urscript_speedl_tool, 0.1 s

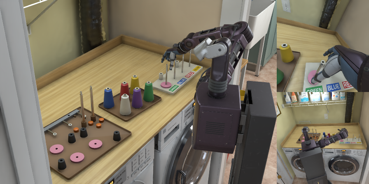R 145 909 1773, -34 93 -15, -44 -1 90, 53, tips 13 -5 105, 13 84 105, 5 37 63, -8 33 55, -18 33 50. Base. Camera 1054, 0 52 85, 100 0 0

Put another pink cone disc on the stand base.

speedl(in_tool([0.154, -0.052, 0.049, 0.12, 0.01, -0.29]), a=5)
rq_move(106)
set_thumb([0.000, 0.000, 0.000])
set_index([0.000, 0.020, -0.008])
set_middle([0.000, 0.000, 0.000])
set_ring([0.000, 0.000, 0.000])
set_little([0.000, 0.000, 0.000])
set_base([0.000, 0.000, 0.00])
